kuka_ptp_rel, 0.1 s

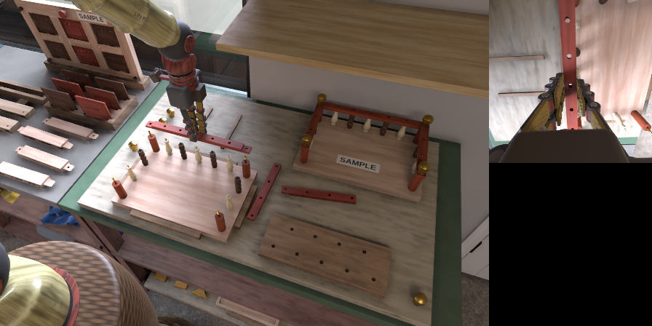R joints 22 13 34 92 0 41 83, 543 -202 959, 0 0 -100, -97 26 0, 21. Torso joints 252. Camera -93 -439 1623, 62 11 -77, 11 -99 -5

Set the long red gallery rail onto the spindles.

PTP_REL {A1 -0.01, A2 -0.17, A3 0.13, A4 0.37, A5 -0.05, A6 0.06, A7 0.05}
GRIP(10.3)
